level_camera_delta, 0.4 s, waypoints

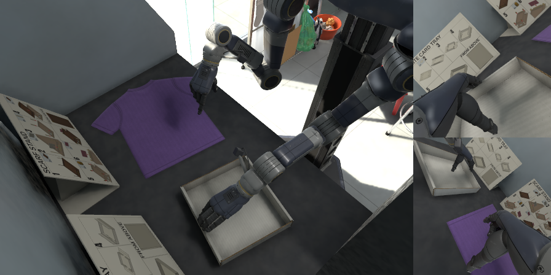R -33 839 757, -1 100 5, -50 4 -87, 71, tips 15 -12 123, 16 103 125, 6 44 75, -10 40 66, -21 39 60. L -5 927 366, -19 98 -10, 87 21 45, 96, tips 15 12 123, 21 -106 124, 4 -107 125, -12 -107 121, -28 -105 102. Base. Camera 1738, -3 82 58, 100 4 0

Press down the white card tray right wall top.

R499500499500500500499t500500500i500502499m500500500r500500499l500500500 L501515501501500499500t500500500i500500500m500501500r500500500l500500500 B500500500
